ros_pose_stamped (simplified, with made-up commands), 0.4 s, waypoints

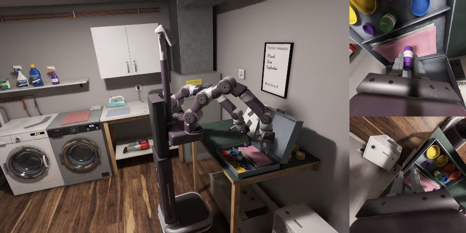R 365 -517 1062, 6 7 -100, -71 70 0, 20. L 425 -278 990, 29 -18 -94, 57 82 2, 24. Base. Camera -395 -1356 1724, 25 90 -37, 95 -30 -8
right_pose: {position: {x: 0.3652, y: -0.5173, z: 1.0625}, orientation: {x: -0.387, y: 0.921, z: 0.020, w: 0.041}}
right_gripper: {position: 0.0204}
left_pose: {position: {x: 0.4254, y: -0.2782, z: 0.9899}, orientation: {x: 0.296, y: 0.939, z: -0.045, w: 0.169}}
left_gripper: {position: 0.0244}
base: {forward: 0.0000, left: 0.0000, turn_left: 0.000}

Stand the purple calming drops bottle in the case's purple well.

right_pose: {position: {x: 0.3652, y: -0.5172, z: 1.0625}, orientation: {x: -0.387, y: 0.921, z: 0.020, w: 0.041}}
left_pose: {position: {x: 0.3614, y: -0.3810, z: 0.9605}, orientation: {x: 0.376, y: 0.910, z: -0.067, w: 0.163}}
left_gripper: {position: 0.0197}
